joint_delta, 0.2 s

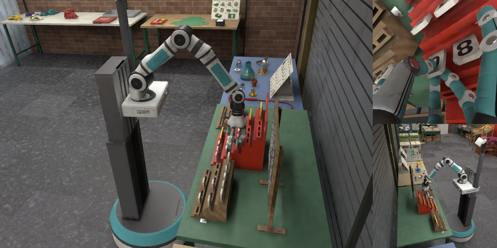R joints 8 40 102 -21 36 14, 601 -135 170, 3 -22 -97, 99 -9 6, 5, tips 0 -10 146, 89 -29 145, 6 9 147, -6 9 147, -89 -29 145. Torso joints 796. Base. Camera 569 -1501 1144, -15 83 -54, 99 15 -5

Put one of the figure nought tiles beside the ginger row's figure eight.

R500504501498495503495t500514491i501500500m492489492r508489492l500500500 B500500500
